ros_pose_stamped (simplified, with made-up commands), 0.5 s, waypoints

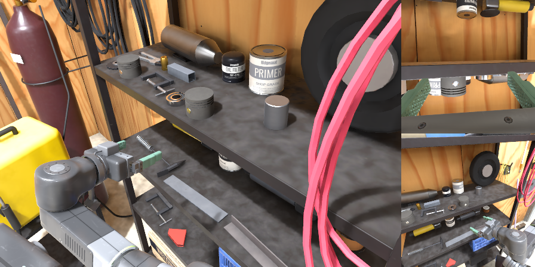R 329 -12 1357, 84 -46 -29, 46 89 -7, 110. Camera -276 -250 1829, 82 11 -57, 8 -99 -7
pose: {position: {x: 0.3295, y: -0.0117, z: 1.3572}, orientation: {x: 0.171, y: 0.786, z: -0.166, w: 0.571}}
gripper: {position: 0.1100}

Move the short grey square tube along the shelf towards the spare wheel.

pose: {position: {x: 0.3293, y: -0.0114, z: 1.4268}, orientation: {x: 0.171, y: 0.786, z: -0.166, w: 0.570}}
